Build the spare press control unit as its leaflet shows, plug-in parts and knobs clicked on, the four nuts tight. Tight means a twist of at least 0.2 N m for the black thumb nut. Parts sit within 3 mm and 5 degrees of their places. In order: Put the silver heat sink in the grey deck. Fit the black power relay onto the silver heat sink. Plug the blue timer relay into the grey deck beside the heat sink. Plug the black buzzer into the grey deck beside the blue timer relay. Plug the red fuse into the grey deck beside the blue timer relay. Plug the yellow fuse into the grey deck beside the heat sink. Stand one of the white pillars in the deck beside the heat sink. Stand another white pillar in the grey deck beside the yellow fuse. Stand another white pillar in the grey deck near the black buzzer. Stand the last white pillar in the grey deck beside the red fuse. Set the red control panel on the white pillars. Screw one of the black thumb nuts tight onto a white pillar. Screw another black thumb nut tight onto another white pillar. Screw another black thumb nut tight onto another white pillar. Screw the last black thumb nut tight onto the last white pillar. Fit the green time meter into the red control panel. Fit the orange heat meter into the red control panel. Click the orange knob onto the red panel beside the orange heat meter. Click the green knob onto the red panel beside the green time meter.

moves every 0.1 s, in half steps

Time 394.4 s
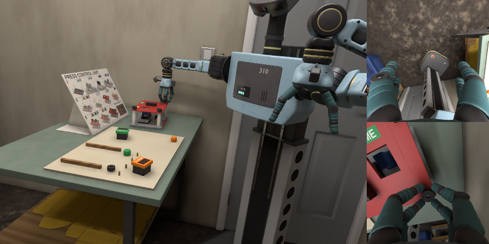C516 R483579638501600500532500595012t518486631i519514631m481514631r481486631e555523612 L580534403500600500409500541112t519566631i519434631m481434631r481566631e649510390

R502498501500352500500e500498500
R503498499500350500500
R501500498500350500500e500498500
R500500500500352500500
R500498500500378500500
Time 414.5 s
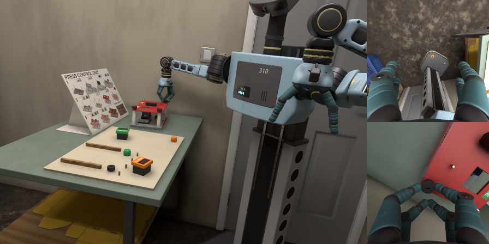C516 R481579642500600500410500457021t519482630i519519631m481505630r481495630e551532611 L580534403500600500409500541112t519566631i519434631m481434631r481566631e649509390

R503498499500510500500t500527486i500461476m500465472r500534472
R504498499500526500500r500534473
R508498501500544500500
R511498499500556500500
R511498499502562501500t500524489i500465480m500468476r500531477
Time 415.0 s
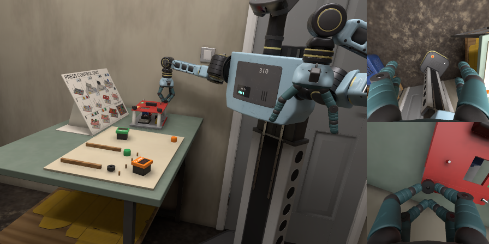C516 R482579642500600500402500481019t518483630i519518630m481505630r481496630e552532611 L580534403500600500409500541112t519566631i519434631m481434631r481566631e649509390

R511498499500562500500t500519492i500470485m500473482r500526482
R508498501500550500500t500521490i500467481m500470478r500529478
R504498499500530500500t501524488i500464478m500467474r500532475e501508498
Ri500462476m500466472r500534473
Rt501525488m500466473
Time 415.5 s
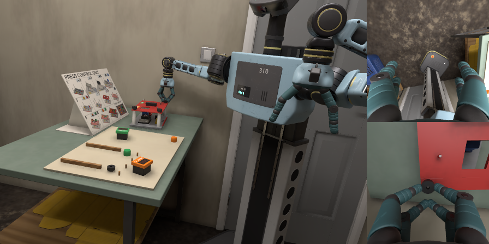C516 R484579642500600500400500507018t517483630i519518630m481505630r481496630e553533611 L580534403500600500409500541112t519566631i519434631m481434631r481566631e649509390

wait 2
Rt501513495i500479491m500481489r500519489
Rt501500500i500499500m500500499r500499500
Rt500498500i500502500m500502500r500498500
Rt500496500i500504500m500504500r500496500
Rt500491500i500509500m500514500r500486500
Rt501490500i500509500m500516500r500484500
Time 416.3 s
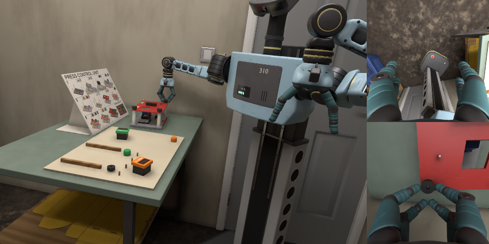C516 R483579642500600500400500507028t517478630i519522631m481511630r481490630e553533611 L580534403500600500409500541112t519566631i519434631m481434631r481566631e649509390

Rt501495501i500504501m500514501r500486501
Rt501501501i500499501
Ri500498500
Ri500498500m500502500r500498500
hold
Rr500499500
hold
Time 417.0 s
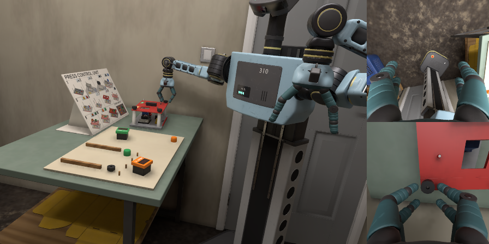C516 R484579642500600500400500508034t519475631i519525631m481525631r481476631e553533611 L580534403500600500409500541112t519566631i519434631m481434631r481566631e649509390

hold
R503474499t500502499i500496499m500496499r500503499
R500452494500496500500t500507498i500489497m500490497r500510497
R492444461500474500500t500503499i500496499m500496499r500504499
R481454424500448500500t500506499i500490498m500490498r500510498
R473470392500426500500t500498502i500505502m500504502r500496502e507472504
